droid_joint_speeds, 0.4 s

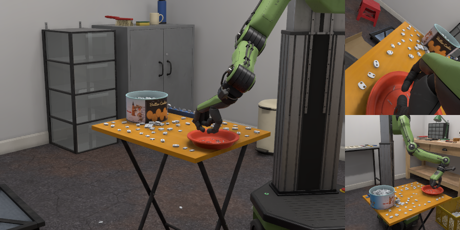R joints 14 34 59 -99 122, 349 -540 42, -3 -3 -100, -75 -66 4, 1, tips 18 35 106, 19 59 108, 6 43 74, -10 40 66. Torso joints 659. Base. Camera 1707 -795 444, -97 10 -24, 10 99 1

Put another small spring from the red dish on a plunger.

[-0.01, 0.01, 0.04, -0.03, 0.00, 0.99, 0.000, 0.000, 0.000, 0.000, 0.000, 0.000, 0.000, 0.000, 0.000, 0.000, 0.000, 0.000, -0.081, 0.000, 0.000, 0.000]
